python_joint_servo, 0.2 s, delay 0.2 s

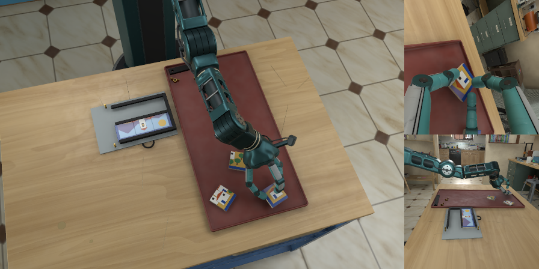R joints 19 66 33 42 -81 27, 811 -138 55, 82 -5 -57, 24 -88 41, 35, tips 0 -33 153, 8 4 144, -30 17 153. Torso joints 450. Base. Camera 907 -517 1028, -32 29 -90, 58 81 5
arm.servo_j([0.327, 1.155, 0.577, 0.726, -1.407, 0.478])
arm.gripper.move(0.035)
arm.move_thumb(0.000, -0.033, 0.153)
arm.move_index(0.008, 0.004, 0.144)
arm.move_middle(-0.030, 0.017, 0.153)
torso.move(0.450)
base.move(0.000, 0.000, 0.000)

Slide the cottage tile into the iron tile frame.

arm.servo_j([0.327, 1.158, 0.613, 0.723, -1.435, 0.501])
arm.gripper.move(0.020)
arm.move_thumb(0.000, -0.012, 0.145)
arm.move_index(0.008, 0.005, 0.144)
arm.move_middle(-0.005, 0.002, 0.141)
